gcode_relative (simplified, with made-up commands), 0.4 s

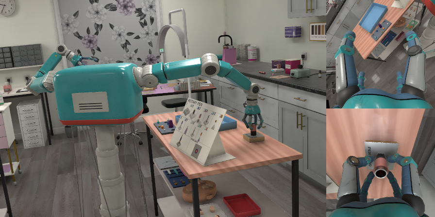R 200 -797 76, 0 -1 -100, -33 -94 1, 45, tips 0 -29 123, 29 0 123, 0 29 123, -29 0 123. L 389 222 434, 9 -76 -64, -96 -23 14, 126, tips 0 73 123, 73 0 123, 0 -73 123, -73 0 123. Base. Camera -1762 -783 658, 95 24 -22, 22 -97 -9

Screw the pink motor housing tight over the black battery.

T1 G91 G1 X0.5 Y-0.1 Z-0.6 A0.0 B0.1 C34.9 S29.8
T1 M100 (thumb) 0.0 5.6 0.1
T1 M100 (index) -4.0 0.0 0.2
T1 M100 (middle) 0.0 -5.3 0.4
T1 M100 (ring) 5.6 0.0 0.1
